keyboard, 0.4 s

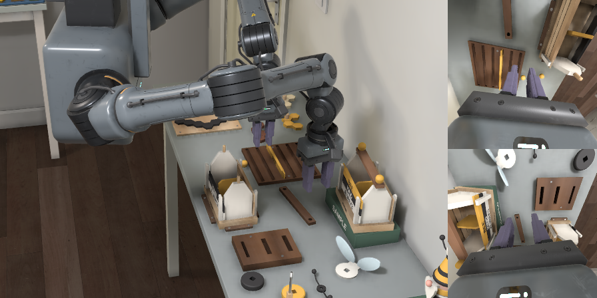R 235 993 1428, 0 100 0, -92 0 -40, 38. L 121 1027 1671, 0 100 -1, -97 0 -25, 22. Base. Camera 1165, 1 53 85, 100 -2 0

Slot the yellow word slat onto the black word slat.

L> d42 f45 w55
